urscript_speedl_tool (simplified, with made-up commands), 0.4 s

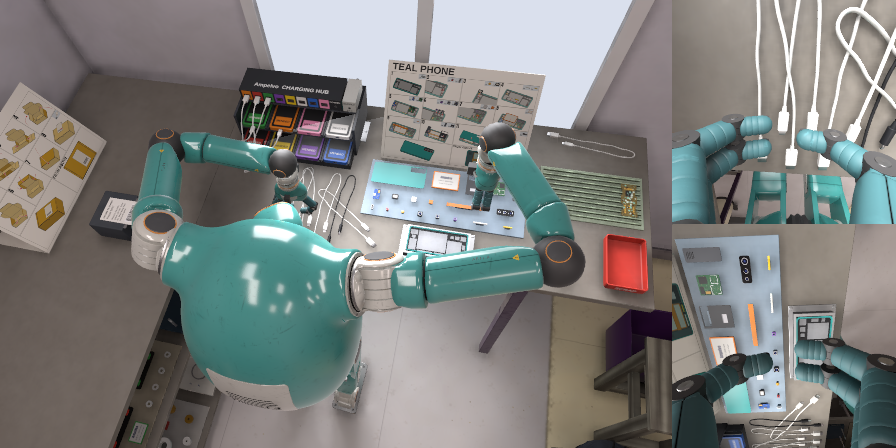R 257 1154 674, -1 100 -1, -21 -1 -98, 18, tips 0 -18 129, 12 17 130, -12 17 131. L -235 1309 744, -1 100 -4, 98 0 -19, 21, tips 0 20 130, 12 -18 131, -12 -18 130. Base. Camera 1348, -8 88 47, 100 9 0

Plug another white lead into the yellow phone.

right: speedl(in_tool([0.000, 0.000, 0.000, 0.00, 0.00, 0.00]), a=5)
right: rq_move(218)
right: set_thumb([0.000, 0.000, 0.000])
right: set_index([0.000, 0.000, 0.000])
right: set_middle([0.000, 0.000, 0.000])
left: speedl(in_tool([-0.002, 0.000, 0.016, 0.01, 0.01, 0.02]), a=5)
left: rq_move(214)
left: set_thumb([0.000, 0.000, 0.000])
left: set_index([0.000, 0.000, 0.000])
left: set_middle([0.000, 0.000, 0.000])
set_base([0.000, 0.000, 0.000])
